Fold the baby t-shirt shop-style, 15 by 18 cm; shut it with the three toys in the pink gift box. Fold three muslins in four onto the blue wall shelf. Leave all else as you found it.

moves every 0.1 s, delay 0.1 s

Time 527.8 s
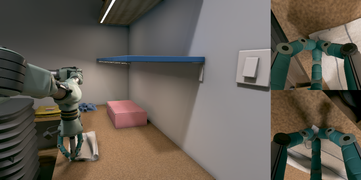C510 R438593400500600500453500588011t500486647i511507647m489507647e428508336 L419595450500600500583500555000t500509644i508497643m493499643e401526517

Rt500498500i502501500m497502500 Lt500502501i499499501m499497501
Rm499501499 Lt500506502i504496502m494494503
Lt500507502i506496502m493494503
Li506496502m493495503
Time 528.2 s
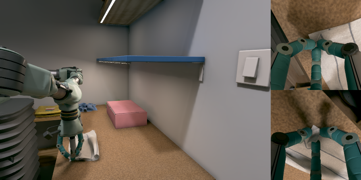C510 R438593400500600500453500588017t500484647i514508647m486508646e428508336 L419595450500600500583500555010t500514646i511494646m489494645e401526517

Rt500499500i501501500m499500500 Lm496497501
Rt500497500i503502500m498501501 Lt500504500i503498500m496497500
Lt500505500m496497500
Rm498501500 Li502499500
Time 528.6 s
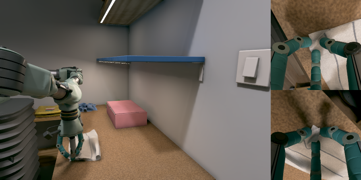C510 R438593400500600500453500588020t500482647i516509647m485509647e428508336 L419595450500600500584500555019t500517646i515491646m485491646e401525517

Li502498500
R499497500t500496500i503502500m496502500 L499497500t500503500i504498500m497498500
R499495500t500499500i501500500m499501500 L499495500i503498500m498499500
R499492500t500495500i505503500m495503500 L499492500t500505500i505497500m496498500
R499489501t500499500i501500500m499501500 L498489501t500502500i502499500m498499500
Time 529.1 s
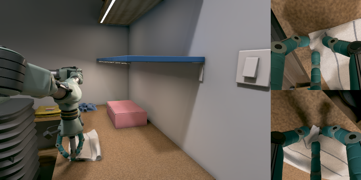C510 R438592400500600500453500588026t500479647i518511647m482510647e428508335 L420594450500600500584500555028t500522646i519489646m481489646e401525517

R499485501t500495500i504503500m496503500 L499485501t500504500i503498500m496498500
R499482501t500499500i501500500m499501500 L500482500
R499477502t500496500i504502500m496502500 L502477499i503498500m497498500
R500472504t500499500i501500500m499500500 L503472498t500502500
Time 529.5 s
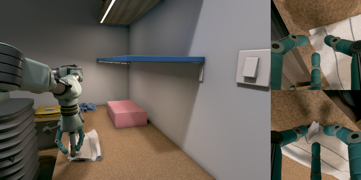C510 R438588401500600500453500588034t500475647i521512647m479513647e427505335 L420589450500600499584500555035t500526646i522487646m478487646e401522517

R501468505t500497500i502502500m497501500 L504469498
R500467505 L504468498
R500473504 L504473498
R500480503e498487504 L503480499
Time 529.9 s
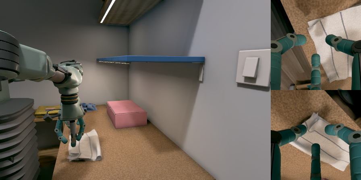C510 R439577402500600500453500588039t500472647i523514647m476513647e426499335 L421579449500600500584500555040t500528646i524486646m476486646e402514516

R499489502 L501489499
hold
hold
hold
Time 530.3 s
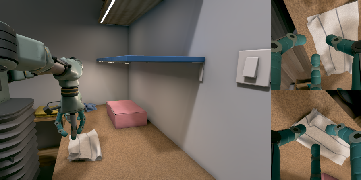C510 R439572403500600500453500588040t500472647i524514647m476514647e425495336 L422573448500600500583500555040t500528646i524486646m476486646e402511516

hold
R501499501500498500500
R504499502500496500500t500501500m501500500
R508499505500492500500
R511499507500488500500i500499500 L498499499500501500500
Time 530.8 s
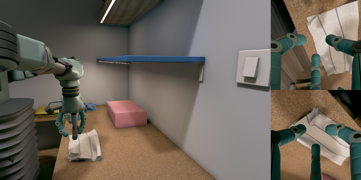C510 R441572403500600500448500586039t500472647i524514647m476514647e425495337 L422573448500600500584500555040t500528646i524486646m476486646e402511516

R514500509500484500500 L499500498t500497499i495503498m505503498
R516502510500481501500 L499501496500501500500t500501500i501500500m500501500
R516503511500480501500 L499501495500501500500t500498499i497502499m504502499
R515503511500480501500i499500500 L499501494t500500501i501499501m498499501
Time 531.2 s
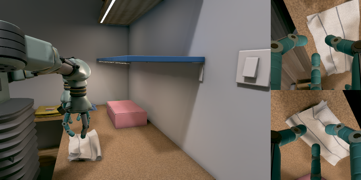C510 R446573406499600500432499574039t500473647i524513647m476514647e427495340 L422574447500600500584500554036t500527646i522487646m478488646e402511515

R514503512500480500500 L500502493500502500500t500498500i497501500m502501500
R512503513500480501500 L500503492t500500501i501499501m498499501
R510504513500480501500 L500503491500502500500t500498499i497502499m503502499
R509504513500481501500t500501500m501499500 L500503491500502500500t500501500i501500500m500500501
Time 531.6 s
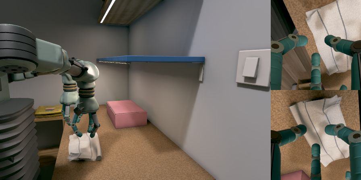C510 R452574411497600500415498553038t500473647i523513647m476514647e429496347 L423575444499600500585501552035t500526646i522487646m478487646e403512512

R508505513500481501500 L500503490500503500500t500500501m499499500
R506505513500481502500 L500504490500503499500t500501501i501500501m499499501
R504505513501480502500 L501505489500503499500t500497499i496502499m504502498
R503506514501480502500t500501500i499499500 L501506488500502500500t500499500i500500501m499500500
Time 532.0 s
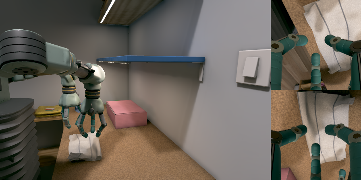C510 R455577416495600499405495530037t500474647i523513647m477513647e431498353 L423577440500600500587500549035t500526647i522488646m478487646e405513508

R502507515501480501500 L501507486500503500500m499500500
R501508516501481502500 L502508484499503500500i501500501m499499501
R501509517501481502500 L502510483499504500500i501500500m500500501
R500510519501481503500m501500500 L502512481500504500500t500499500i499500500
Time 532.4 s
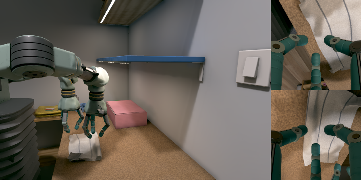C510 R456580421492600498400492504035t500475647i522513647m477513647e433500360 L424580435500600499589501546034t500525647i521488647m478488646e407515503

R499510520501480503500 L503514479500505500500i500499500
R498511520501481503500 L504515478500505499500
R497511518502482503500 L503515479500505499500
R497509516502485502500 L502513481500504500500i500501500
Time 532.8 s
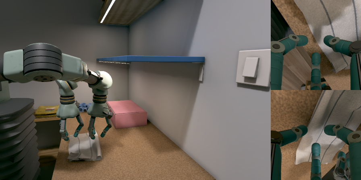C510 R456585429488599497403488478035t500475647i522513647m478513647e434504368 L426586427500600500592500540033t500524647i521487647m479488647e409518495

R497506512501489502500 L502509486500503500500
R497503509501493501500 L501505491
hold
R498500502 L499500499
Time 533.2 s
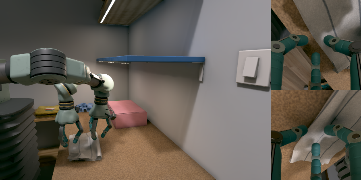C510 R455588433486599497407486465035t500475647i522513647m478513647e435507374 L427590421499600500593500537033t500524647i521488647m479488647e410521489

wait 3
R499499500 L499499501
R499501500500499499500 L500500501
R498502500 L501501501500501499500
R497504500500500498500 L502503502
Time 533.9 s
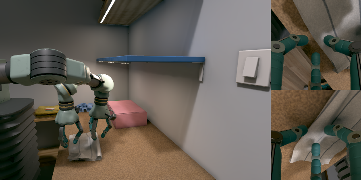C510 R455588433487599497408487464035t500475647i522513647m478513647e435507374 L427590421500600500593500537033t500524647i521488647m479488647e410521489

R497504500 L502504502
R497505500500500498500 L502504502
R498505500 L502503501
R498505500 L501504501500500499500
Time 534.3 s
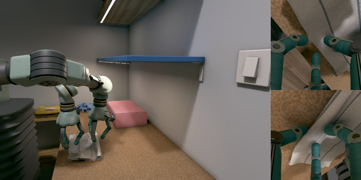C510 R455590433489599497407488464035t500475647i522513647m478513647e435508373 L428592422500600500593500536033t500524647i521488647m479488647e410522489

R498505500 L500504501
R498505500500500499500 L500504501
R498505500 L499504501
R498504500 L499504500
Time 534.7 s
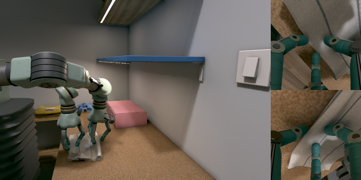C510 R455593433489599497407489464035t500475647i522513647m478513647e435509373 L429594422501600500593499536033t500524647i521488647m479488647e410524489

R498503500 L499503500
R499498500 L499499501
Li499499500
hold
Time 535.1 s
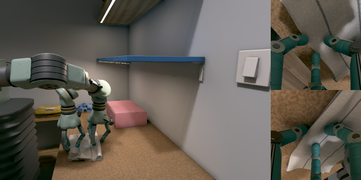C510 R454594433490599497407490464035t500475647i522513647m478513647e435510373 L429595422501600500593499536033t500524647i521488647m479488647e410524489

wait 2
Lm501500500
hold
R498500500 L499500500
R498502500
R498503500 L498501500
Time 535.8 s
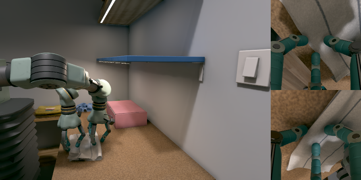C510 R454594433490599497407490464035t500475647i522513647m478513647e435510373 L429595422501600500593499536032t500524647i521488647m479488647e410524489

R498503500
R498503500 L500502501m500500499
R498504500 L501502501
L502502502t500499500
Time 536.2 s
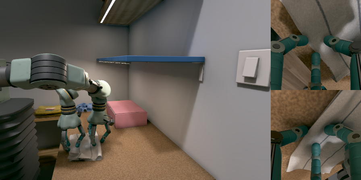C510 R454595433491600498407490464034t500475646i522513647m478513647e435511373 L429595422501600500593499536032t500524647i521488646m480488646e410524489

R498503500t500501500i498499500m502499500 L503502502t500498500i499501500m501501500
Rt500503499i495497498m504497498 Lt500497499i496503499m504502499
R497502500t500507498i490495496m509495496 Lt500492497i490508496m510506496
Rt500509497i488493495m511493495 Lt500490496i486510494m514508494
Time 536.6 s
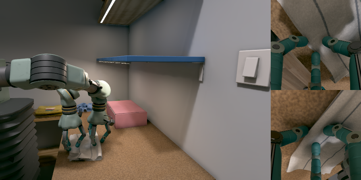C510 R455595433491600498407491464029t500477646i519511646m481511646e435511373 L430595423501600500593499536027t500521646i519487646m482489645e410524489

Rt500509497i490494495m510494496 Lt500491496i488508494
R497501499t500509497i490494495m510494496 Lt500493498i492505496m508505497
Rt500505499i496497499m505497499 L498500500t500498500i498501500m502501500
R498501500t500501500i500499501m500500501 Lt500501501i501499501m499499501
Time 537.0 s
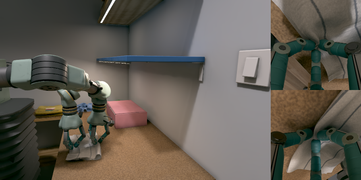C510 R454596433490599497407490464007t500486643i508506641m492505641e435511373 L430596423501600500593499536006t500513643i509495641m491495642e410525489

Rt500499501i502500502m497502502 L498501500t500501502i502498503m498498502
Rt500499501i503501502m497502502 L499502500t500502502i503498503m497498503
Rt500498502i504501502m496502502 Lt500503502i504498502m496498502
R498502500t500497502i504501502m496502502 Lt500503502i503498502m497498502
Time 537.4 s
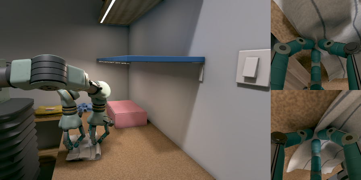C510 R454596433490599497407490464010t500486643i510507644m489507643e435511373 L430596423501600500593499536009t500513644i510494644m489494644e410525489

Ri503501502
Rt500496502i502501501 L499502500i503498502m497498502
Rt500496503i503502502m498501502 L498502500t500505502i504498502m496498502
Rt500497502i499499500m501499500 Lt500505503i505497503m495497503
Rt500501500i494497497m505497497 L498501500t500506503i505497503m495497503
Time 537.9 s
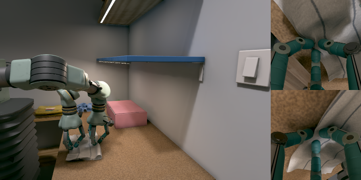C510 R454595433490600498407490464014t500486644i513508645m486508645e435511373 L430595423501600500593499536010t500513644i511494644m489494644e410525489

Ri494497497m505497497 Lt500506503i506496503m495496503
Lt500503503i503497503m497498503
R497502500t500504499i493496497m507496497 Lt500499500i498501499m502501499
Rt500507497i490493494m510494495 Lt500495498i493504497m507504497
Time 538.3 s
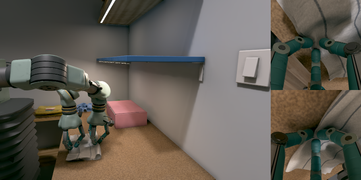C510 R454596433490600498407490464008t500487643i509506643m490506643e435511373 L430595422501600500593499536014t500515646i513493646m487493646e410524489

Ri491494495 Lt500494497i491505496m508505496
Rt500508497i491494495m509494495
Rt500509497i489495494m512493493 L497501500t500492497i491505495m510505495
Rt500510496i488495493m513492492 Lt500491497i489505494m511506494
